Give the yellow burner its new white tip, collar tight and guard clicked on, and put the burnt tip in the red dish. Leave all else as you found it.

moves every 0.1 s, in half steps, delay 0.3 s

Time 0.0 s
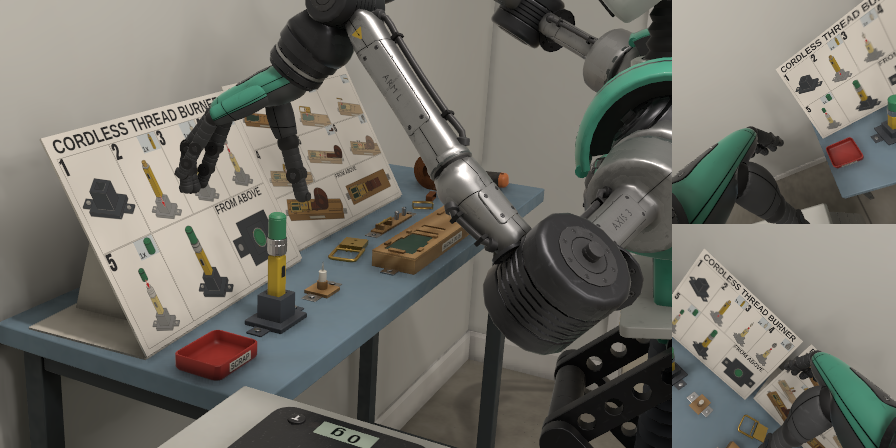C518 R508553602499600500405499530096t515488623i521606624m504606625r487607622l472604602e583536656 L480569489501600500596499470096t515512623i521394624m504394625r487393622l472396602e550574436

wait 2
Ri501500500r500489501l500498501
Ri502500500m501500500r500458494l502476507
Rm502500500r502437467l506446496
Rm502500500r503449447l507439468
Ri501500500r502476456l505461455
Rr501496479l501489465
Rl500501483
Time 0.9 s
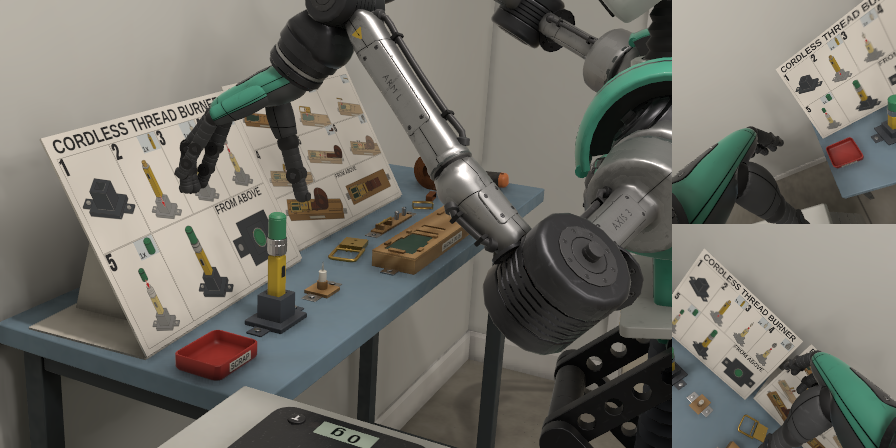C518 R508553602499600500405499530096t515488623i523605624m505606625r488563614l474578609e583536656 L480569489501600500596499470096t515512623i521394624m504394625r487393622l472396602e550574436

Rr500500498
Rr500501496l501500497
Li501500500r500511501l500502501
Rr500500498 Li502500500m501500500r500542494l502524507
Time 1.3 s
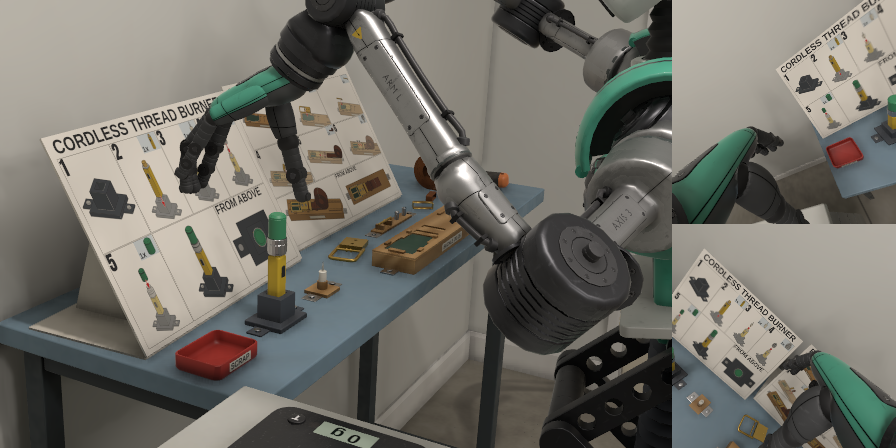C518 R508553602499600500405499530096t515488623i524605624m506606625r490539570l478539563e583536656 L480569489501600500596499470096t515512623i521394624m504394625r487393622l472396602e550574436

Rr500500499 Li502500500m502500500r502564467l506554496
Lr503552448l507561468
Ll504538454
Li501500500l502512463
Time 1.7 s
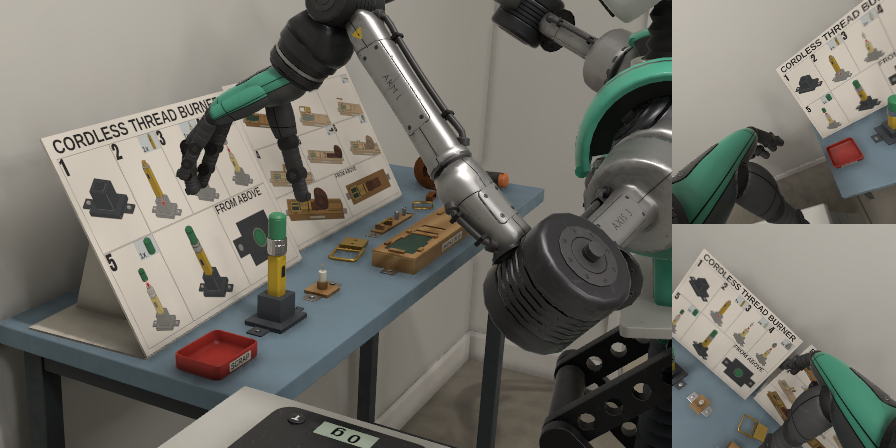C518 R508553602499600500405499530096t515488623i524605624m506606625r490540567l479539560e583536656 L480569489501600500596499470096t515512623i522395624m504394625r487409622l472402605e550574436

Ll500500483
Ri500498501 Li500502501r500499495l501500494
R499506497496500500500t500506501i500491501m500494500 L501500507500502500500t500494501i500509501m500506500
R497514492490500503500t500511501i500486501m500488500 L501502518500504500500t500489501i500515501m500512500
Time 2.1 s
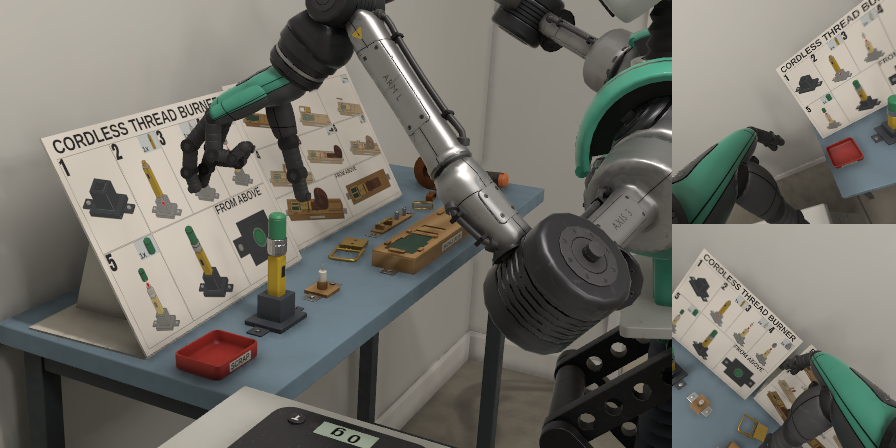C518 R508553602499600500405499530096t515488623i524605624m506606625r490540566l479539560e583536656 L480569489501600500596499470096t515512623i523394624m506394625r490461571l478461565e550574436

R492532484480500507500t500511501i500488500m500488500 L502506533500506500500t500489501m500512500
R486548475469500511500t500512500i500490499m500488500 L505510547500510500500t500487500i500510499m500512500
R480566468458502513500t500513500i500489500m500488500 L505512562500514500500t500487500i500511500m500512500
R479578461451502515500t500513500i500488500m500488500 L507514574500516500500t500487500i500512500m500512500
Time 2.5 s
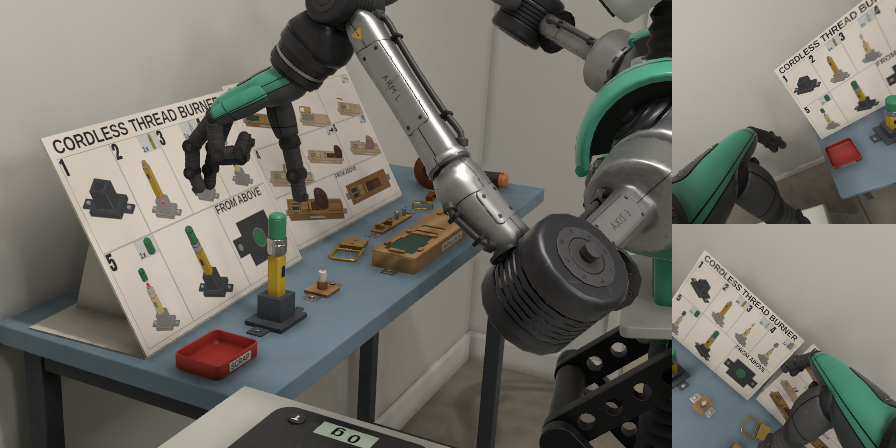C518 R508554601499600497405500530090t515494624i524596626m506600625r490540566l479539560e583537656 L480570491501600500595499469090t515507624i524404626m506400625r490460567l479461559e550574437

R477588456446502517500t500511500i500494500m500489500 L507516583502518501500t500494500i500506500m500511500
R475590455445502519500t500504500i500496500m500495500 L508520592502520501500t500496500i500504500m500505500
R476590453445502519500t500503500m500496500 L507520594502520501500t500497500m500504500
R476590453445502519500t500503500i500497500l500500499 L507520594500520500500t500496500
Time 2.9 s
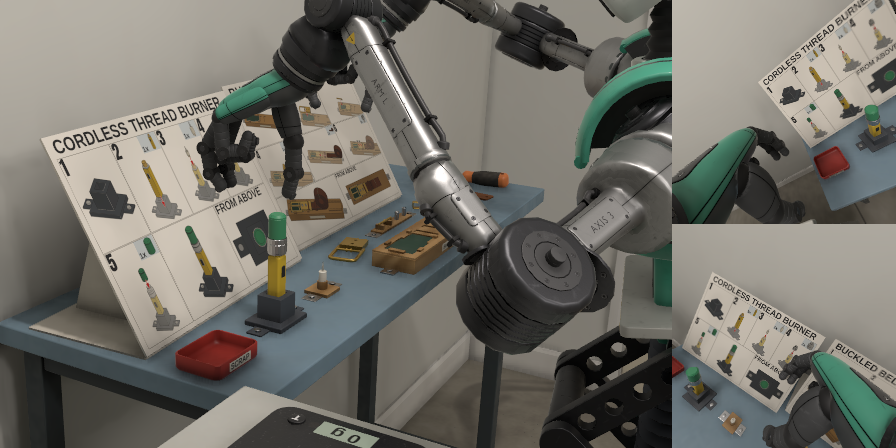C518 R504566593490595470405499531060t515509624i524582625m506585625r490540566l479539560e586548661 L481572503501600499592499461059t515491624i524418625m506415625r490460567l479461559e544577442

R476590453446502517500t501514498i499492499m500492498r500500497l500500498 L507520594500520500500i500502500m500503500r500500499
R476588453448502518500t500502500i500498500m500498500r500500499l500500499 L507520594502520501500t501487498i499507499m500507498r500500497l500499498
R476582452455502516500t500498500i500502500m500501500l500500501 L507520589502518501500t500499500i500499500m501500500r500500499l500499500
R479574451465500512500r500500501l500500501 L507524578501518503500i500498500r500500501l500500501
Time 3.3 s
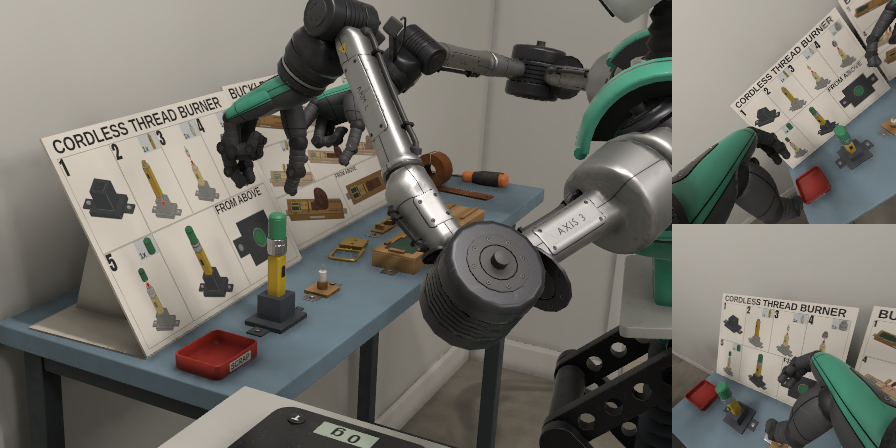C518 R498584583478575438405499532048t515515624i524578625m506578625r490540566l479539560e591564665 L483576522501600499586499448049t515486624i524422625m506422625r490460567l479461559e536581452

R481562451475500507500r500500501 L506526565501514503500m500496501
R482552454487502506500 L505526552502512501500r500500501
R485544457495502502500 L504526538
R487534462 L503524525502506501500
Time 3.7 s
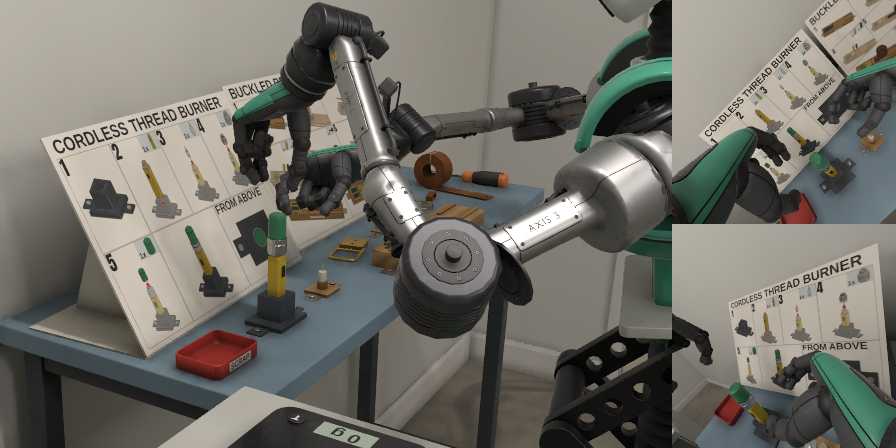C518 R492602571472548417405500532046t515517624i523577625m506577625r490540566l479539560e591585659 L484582542500600499577500436044t515483624i523423625m507423625r490460566l479461559e530585466

R492526473 L501520513
R495516481 L500514504500502500500
R498510488 L502510501
hold
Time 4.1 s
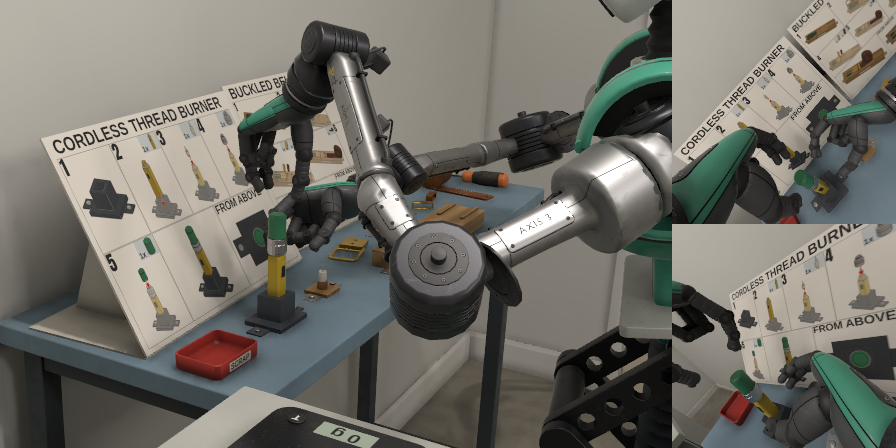C518 R489610564471544415405500533046t515516624i523577625m506577625r490540566l479539560e589592654 L485587549500600500574500432046t515484624i524423625m506422625r490460566l479461560e529586468

hold
hold
R492512488t500504500i500497500m500497500 L498522499t500496500i500503500m500503500
R486522475t500505500i500496500m500495500 L496546500t500495500i500505500m500505500
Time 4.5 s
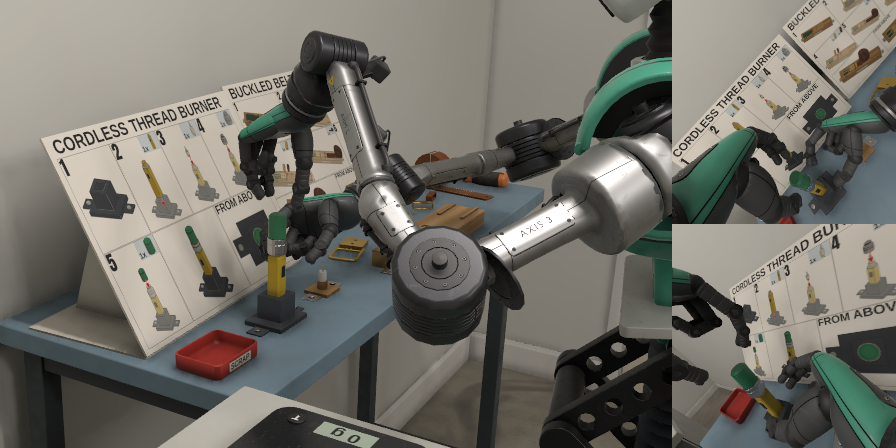C518 R489612561471544415406500533046t515516624i523577625m506577625r490540566l479539560e587595651 L485589550500600500573500432046t515484624i524423625m506422625r490460566l479461560e530587468

R484526465t500505500i500496500 L496552498t500495500
R486520464t500504500i500496500m500495500 L498540499t500496500i500505500m500505500
R492512473t500504500i500496500m500496500 L500524500t500496500i500504500m500505500
R495506485i500496500m500495500e492504488 L502510501t500496500i500504500m500505500
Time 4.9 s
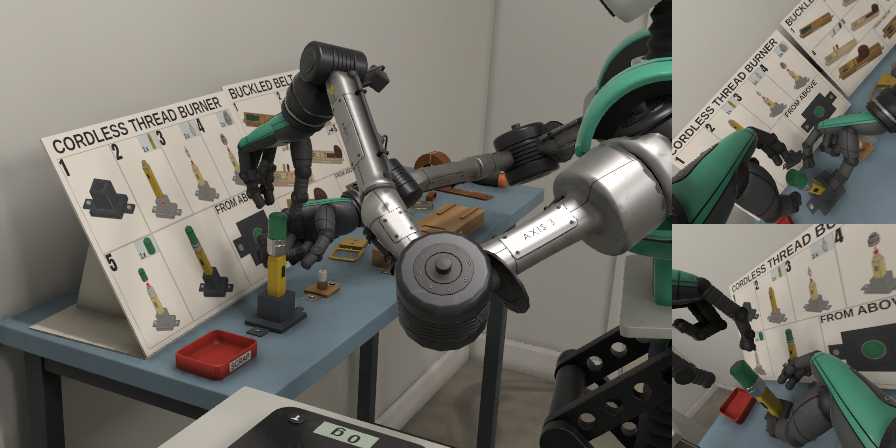C518 R487615558471544415406500533041t515519624i523575625m506575625r490540566l479539560e586596649 L484593550500600500573500432041t515481624i524425625m506425625r490460566l479461560e531589467

R498504495t500503500i500496500m500495500e495498496 L502502501t500496500i500504500m500505500
Rt500503500i500496500m500496500 Lt500496500i500504500m500505500
Rt500504500i500496500m500495500 L500500500t500496500i500504500m500505500
Ri500496500m500495500 Lt500496500i500505500m500505500
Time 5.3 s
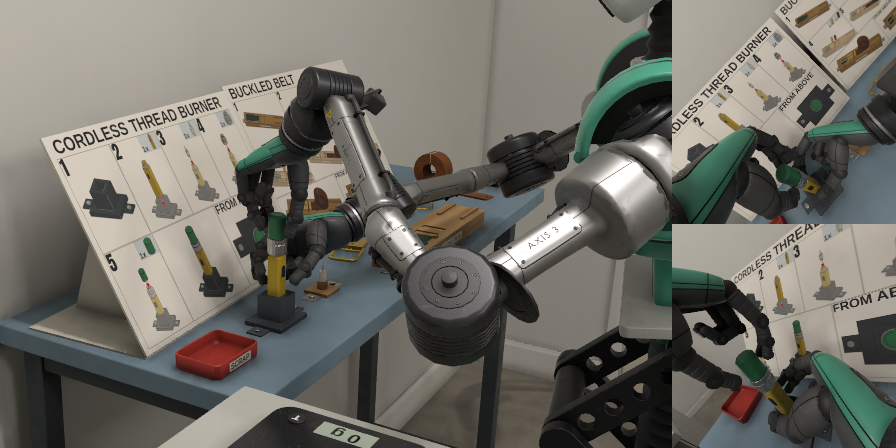C518 R485618553471544415406500533030t515524624i523570625m506568625r490540566l479539560e583599644 L484600550500600500573500432029t515476624i523431625m506432625r490460566l479461560e533592466

Rt500504500i500496500m500495500 Lt500495500i500505500m500505500
Rt499504500i500496500m501500500 Lt500495500i500505500m500505500
Rt499504500i500498500m500501500 Lt499500500i500505500m501500500
Rt500504500i500501500 Lt501486496i499506498m500506497r500500498l500500499
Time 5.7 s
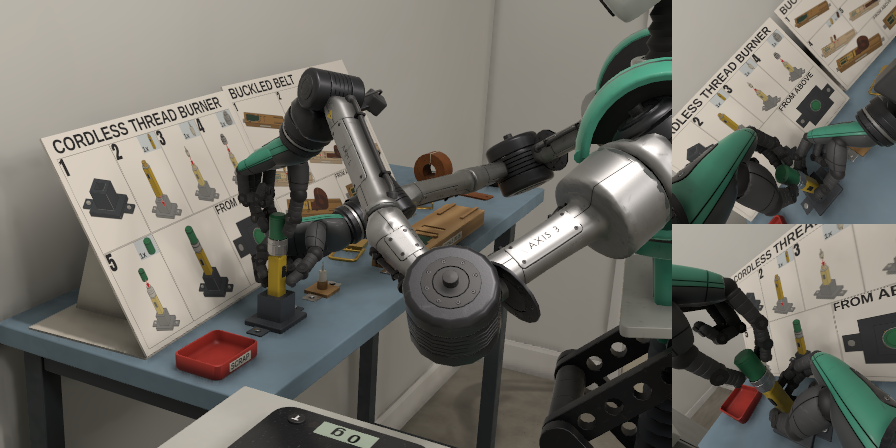C518 R485618553471544415406500533022t515527624i523565625m506564625r490540566l479539560e583599644 L484600550500600500573500432021t515472625i524436625m506437625r490460566l479461560e533592466

Rt501512497i499493498m499492497r500500499l500500499 Lt503472489i498512495m499513493r500500497l500500497
Rt503525490i498485495m499485494r500500497l501500497 Lt504466485i497514494m499515492l501500497
Rt504534483i497479492m499480490 Lt502473489i498512495m499512494r500500497
Rt504533484m499481491r500500497 Lt502475490r500500497l501499497
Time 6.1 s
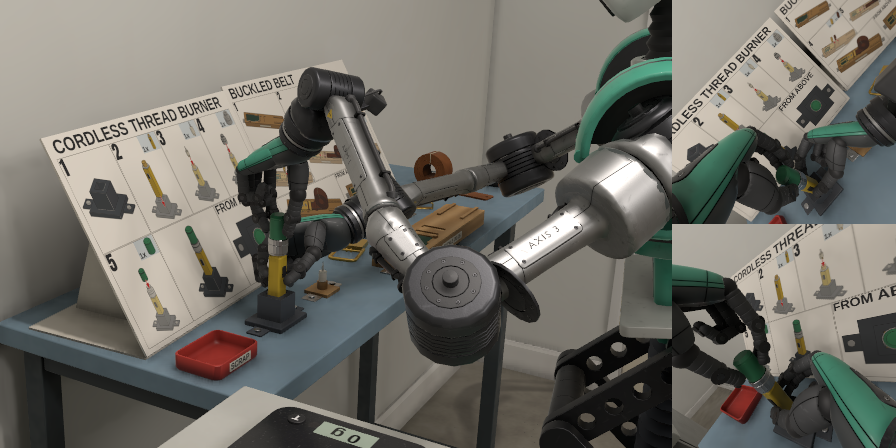C518 R485618553471544415406500533019t515530625i524564626m506564626r490540566l479539560e583599644 L484600550500600500573500432017t515472625i524439626m506439626r490460566l479461560e533592466

R502502501t504533484i497480492m500481491r500500497l501500498 L503496499i498513495m500513494
R502504501l501500498 L503494499r500500497
R502506501r500500497l500500498e507514494 L502492501r500500497l500500498
R500508500r500500497l500500498e508518490 L500490500t502471488i497515494m499515493l500500498
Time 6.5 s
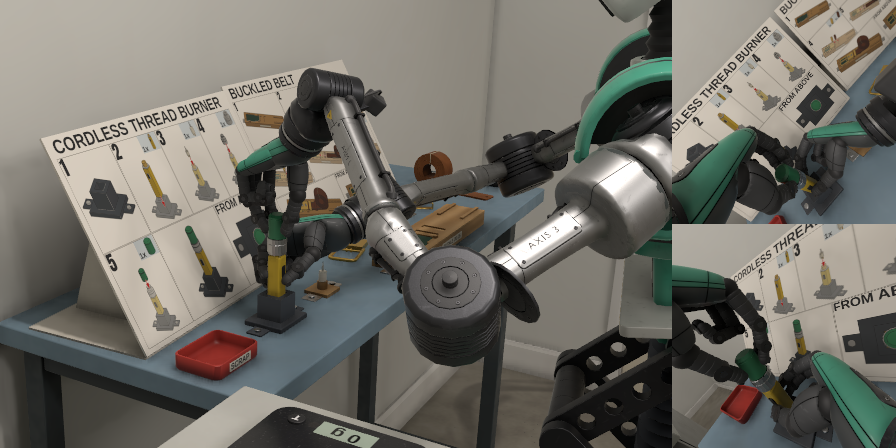C518 R485618553470544415406500533014t515533624i523563625m505562625r490540563l479539557e583599644 L484600550500600500573500432014t516468624i524438625m505439625r490460562l479461556e533592466

R501512498500500500500 L500486500t502468486i497517494m499517492r500499497l500500498
R501514498r500501498l500501498 L500484500t503466484i497518493m499518491l500499498
R503516499 L500490500
L500490500r499499499
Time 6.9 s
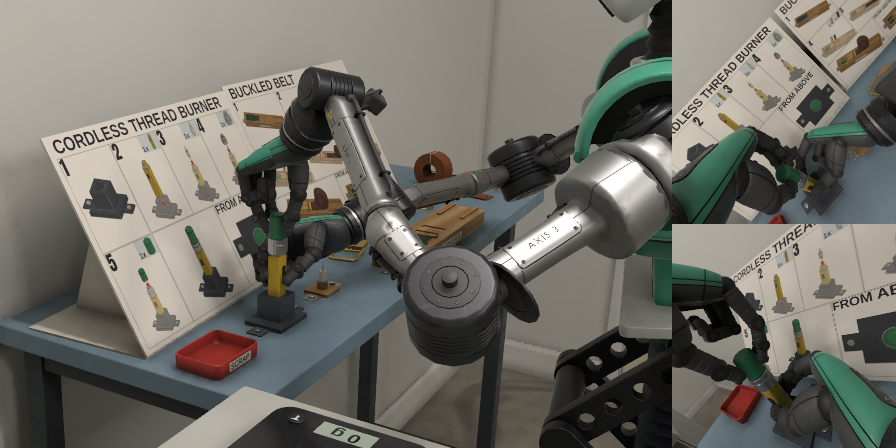C518 R485619553470544415406500533014t517533624i523562625m509562625r490540560l479539554e584601643 L484599550500600500573500432015t516469624i524438625m506439625r491460559l479460553e533592466

R501514498m496481491r499501499l500501499 L500488500l500499499
L500486500
L498484499r500498499
Rt501533484r500501499l500501499 L498482499
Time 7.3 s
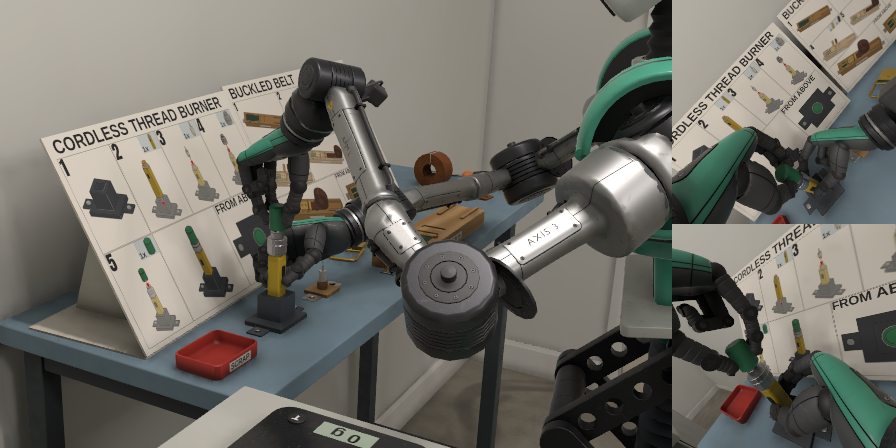C518 R485619553470543415406499533014t518533624i523562625m509562625r490541558l479540552e585602642 L484596550500600500573500432014t516468624i524439625m506439625r491459557l479459551e532590466

L498486499
hold
Rt501533484r500502499
hold
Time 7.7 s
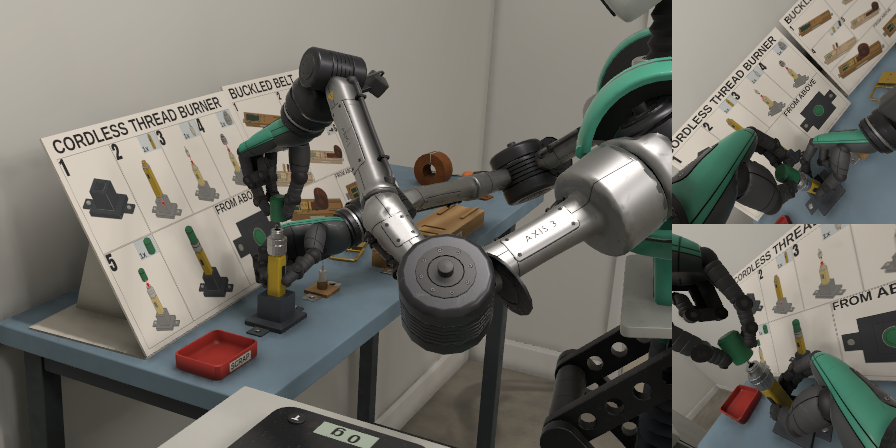C518 R485619553470543415406499533014t517533624i523562625m507562625r490542557l478542551e585602642 L484593550500600500573500432014t516468624i524439625m506439625r490457556l478458551e531589468

hold
hold
hold
L496500498
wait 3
R500512500t499530486i498482493m498482492 L498494499502504501500t501482494i499510497m499510496
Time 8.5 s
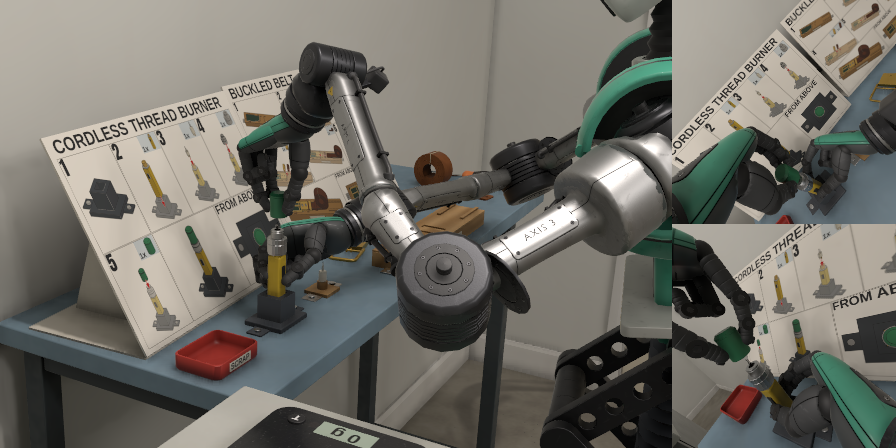C518 R485619553470543415406499533014t517533624i523562625m507562625r490543556l478542551e585602642 L484592550500600500573500432014t516468624i524439625m506439625r490457556l478458551e531589468

R500508500t499529487i498483494m498483492 L496488498502512501500t499500500i500501500m500501500
R500504500t499527488i498484494m498484493 L485486494502534501500t500501500i500499500m500499500
R500502500t499527489i498485495m498485493 L470486488502554501500
Rt499526490 L450496480500570500500
Rt499525490i498486495m499485494 L436514476499578502500
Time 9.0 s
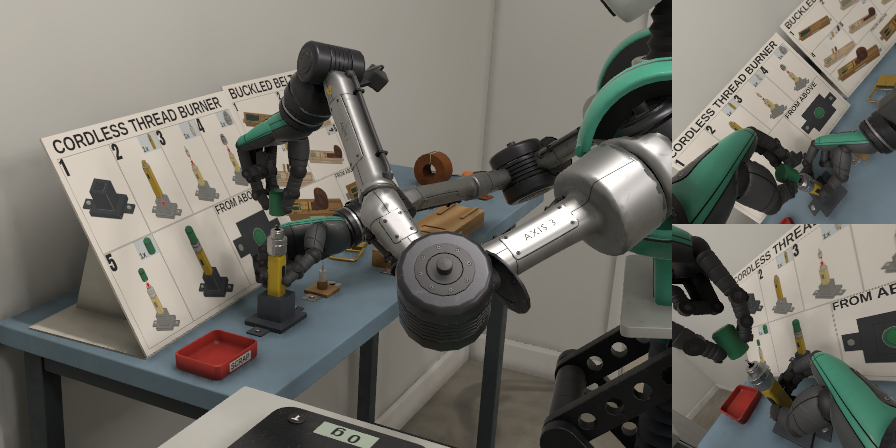C518 R485619553470543415406499533014t517533624i524562625m507562625r490543556l478542551e584602643 L484591549500600500570501429016t516469624i524438625m506439626r490457556l478458551e531589467

Ri498486495m499486494 L440550478501576503500t500496499i499503499m500503499r500503510l501503509
Rt499524490i498487495 L452584480502570501500t500490498i499505499m500505498r500502508l501502507
L465606486500562500500t501485496i499508498m500508497r500501503l500501503
L472610489499554502500t501483496r500500497l500500498
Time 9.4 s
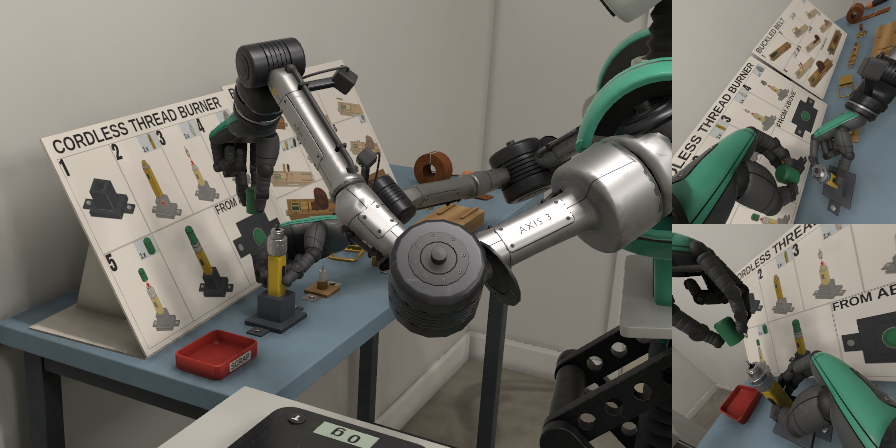C518 R485618553470544415406500533015t516532624i524562625m507562625r490543556l478542551e584601643 L475591546500600501531501405019t516471624i524437625m506437626r490457556l478458551e528586470

Rt499526489i498486495 L483608493499536502500t501485496r500500497l501500498
Rt500528488m498485493 L491598496499520502500t500488496r500500497l501499498
Ri498485495 L496582498t500491497i499505498m499505498l501499498
L498564499t500494498i499504499m499504499r500499497l500500498
